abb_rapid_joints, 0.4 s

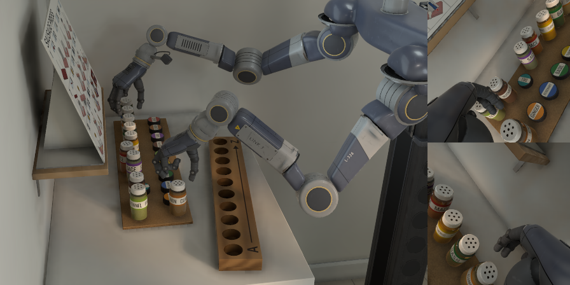R joints 33 68 -32 43 52 -74 -36, 684 -349 988, 0 0 -100, 91 42 0, 56, tips 15 11 125, 24 83 125, 6 82 125, -10 40 66, -22 39 60. L joints 6 45 -25 85 22 -88 -1, 586 66 987, 0 0 -100, -90 44 0, 57, tips 15 -11 125, 24 -83 125, 6 -83 125, -10 -40 66, -22 -39 60. Torso joints 612. Base. Camera 759 1364 1772, -17 -87 -47, -98 18 3
T_ROB_R: MoveAbsJ [33.1,67.6,-32.1,43.4,52.2,-74.4,-35.9], vmax, fine, tool0;
T_ROB_R: g_MoveTo 56.4;
T_ROB_R: Set_thumb [15.1,11.3,124.6];
T_ROB_R: Set_index [23.9,83.1,125.5];
T_ROB_R: Set_middle [6.3,82.4,125.4];
T_ROB_R: Set_ring [-10.1,40.1,66.5];
T_ROB_R: Set_little [-21.6,39.3,60.0];
T_ROB_L: MoveAbsJ [5.9,45.3,-25.5,84.7,22.3,-87.8,-0.6], vmax, fine, tool0;
T_ROB_L: g_MoveTo 56.6;
T_ROB_L: Set_thumb [15.2,-11.4,124.6];
T_ROB_L: Set_index [23.8,-83.1,125.5];
T_ROB_L: Set_middle [6.2,-82.9,125.3];
T_ROB_L: Set_ring [-9.9,-40.2,65.7];
T_ROB_L: Set_little [-21.6,-39.1,59.9];
Set_torso [611.8];
Set_base [0.0,0.0,0.0];

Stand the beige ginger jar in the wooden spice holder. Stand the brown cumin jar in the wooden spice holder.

T_ROB_R: MoveAbsJ [33.0,67.2,-32.1,43.2,52.1,-74.0,-36.2], vmax, fine, tool0;
T_ROB_R: g_MoveTo 54.7;
T_ROB_R: Set_thumb [15.2,13.7,124.6];
T_ROB_R: Set_index [23.8,80.5,125.5];
T_ROB_R: Set_middle [6.3,80.0,125.4];
T_ROB_R: Set_ring [-10.3,40.5,66.2];
T_ROB_R: Set_little [-21.4,39.3,60.1];
T_ROB_L: MoveAbsJ [6.0,44.8,-25.6,84.4,22.2,-87.1,-0.8], vmax, fine, tool0;
T_ROB_L: g_MoveTo 54.9;
T_ROB_L: Set_thumb [15.3,-13.8,124.6];
T_ROB_L: Set_index [23.8,-80.6,125.5];
T_ROB_L: Set_middle [6.2,-80.5,125.3];
T_ROB_L: Set_ring [-9.9,-40.2,65.4];
T_ROB_L: Set_little [-20.6,-38.9,59.4];
